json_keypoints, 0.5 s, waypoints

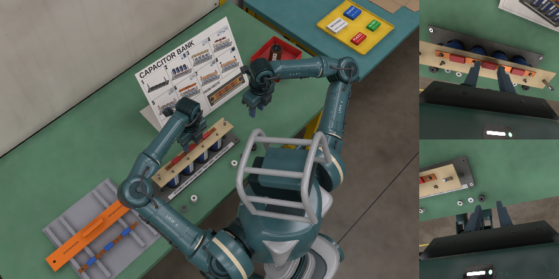R 333 -228 171, -1 0 -100, 3 -100 0, 33. L 411 11 124, 0 1 -100, 2 -100 -1, 38. Base. Camera -193 475 1394, 39 -35 -85, -69 -72 -1
{"right": {"points": [334.2, -228.4, 291.1, 332.4, -202.0, 171.2, 333.8, -254.7, 171.1]}, "left": {"points": [411.4, 8.9, 243.9, 411.8, -18.6, 123.5, 410.7, 39.6, 124.3]}, "base": [0.0, 0.0, 0.000]}

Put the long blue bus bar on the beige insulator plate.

{"right": {"points": [333.9, -228.5, 291.4, 332.2, -202.0, 171.4, 333.5, -254.7, 171.3]}, "left": {"points": [406.9, 54.6, 286.4, 407.5, 24.0, 166.0, 406.2, 88.3, 166.9]}, "base": [0.1, -0.1, 0.000]}
